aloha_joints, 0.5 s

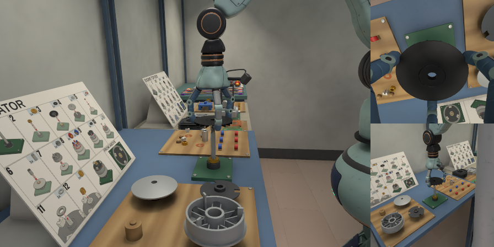R joints -19 12 116 -3 45 -44, 386 137 148, 0 1 -100, 42 91 1, 100, tips 0 -59 147, 50 28 147, -50 28 147. Torso joints 287. Base. Camera 97 788 342, 48 -83 -27, -87 -49 -4
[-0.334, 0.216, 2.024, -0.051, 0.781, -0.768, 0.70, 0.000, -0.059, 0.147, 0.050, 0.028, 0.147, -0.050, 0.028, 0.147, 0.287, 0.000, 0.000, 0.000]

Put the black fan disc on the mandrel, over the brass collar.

[-0.343, 0.251, 2.029, -0.073, 0.751, -0.743, 0.59, 0.000, -0.056, 0.147, 0.048, 0.025, 0.147, -0.047, 0.027, 0.147, 0.287, 0.000, 0.000, 0.000]
